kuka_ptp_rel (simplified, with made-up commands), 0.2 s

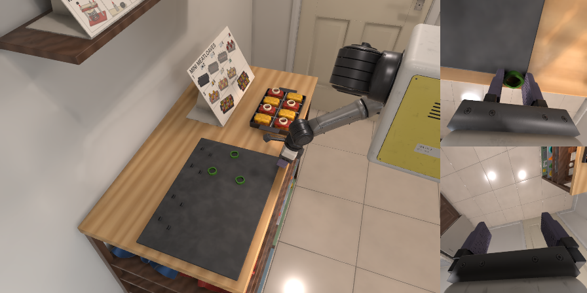R joints 104 8 -89 65 -79 98 -121, 598 5 520, 0 0 -100, 0 100 0, 94. L joints 56 -22 134 120 161 54 -33, 165 414 20, -3 29 -96, 100 9 0, 36. Torso joints 631. Base. Camera -692 188 992, 60 36 -72, 47 -88 -5

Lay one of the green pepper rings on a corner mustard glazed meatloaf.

L: PTP_REL {A1 0.30, A2 -0.12, A3 -0.10, A4 0.66, A5 -0.20, A6 0.40, A7 -0.01}
L: GRIP(30.7)
